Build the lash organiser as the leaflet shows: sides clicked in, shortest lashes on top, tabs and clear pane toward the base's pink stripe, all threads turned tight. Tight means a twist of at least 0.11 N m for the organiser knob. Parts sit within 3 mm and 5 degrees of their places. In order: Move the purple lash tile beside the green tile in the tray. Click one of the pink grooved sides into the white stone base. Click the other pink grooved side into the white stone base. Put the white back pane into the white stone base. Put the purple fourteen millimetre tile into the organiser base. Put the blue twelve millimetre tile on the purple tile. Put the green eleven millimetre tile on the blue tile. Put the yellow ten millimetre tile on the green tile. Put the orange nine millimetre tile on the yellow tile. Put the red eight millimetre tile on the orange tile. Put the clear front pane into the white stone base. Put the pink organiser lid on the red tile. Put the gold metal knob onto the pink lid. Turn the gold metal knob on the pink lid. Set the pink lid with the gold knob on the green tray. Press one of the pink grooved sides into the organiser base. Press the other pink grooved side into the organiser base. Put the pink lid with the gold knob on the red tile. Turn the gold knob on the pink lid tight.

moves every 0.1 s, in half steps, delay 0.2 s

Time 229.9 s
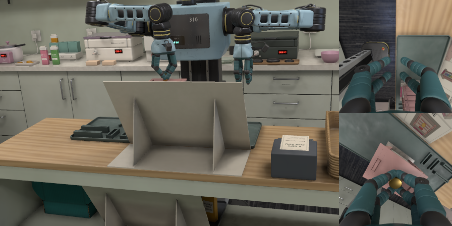C518 R487595640500600500400500490000t520497630i519506631m481505631r481495631e425539685 L558604640500600500469500405020t519518631i519482631m481483631r481517631e628558669

R497500502500632500500
R500500503500632500500e506478505
R500500503500632500500
R500500503500632500500
R498500504500632500500
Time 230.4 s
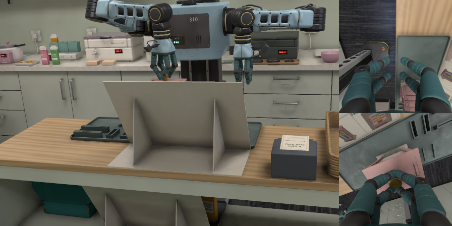C518 R487595640500600500437500578000t520497630i519506631m481505631r481495631e426534686 L558604640500600500469500405020t519518631i519482631m481483631r481517631e628558669

R498500504498634501500
R498500504498634501500e513472508
R500500503500632500500
R500500503500632500500
R500500503500632500500
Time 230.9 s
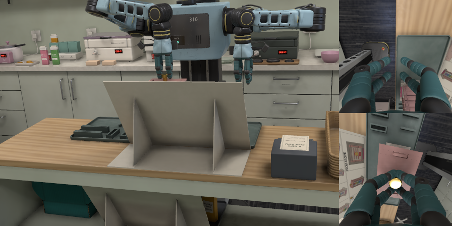C518 R487595640500600500541500591000t520497630i519506631m481505631r481495631e428529688 L558604640500600500469500405020t519518631i519482631m481483631r481517631e628558669

R500500503500632500500
R498500504500632500500
R498500504500632500500
R498502504500626500500
R500500503500588500500
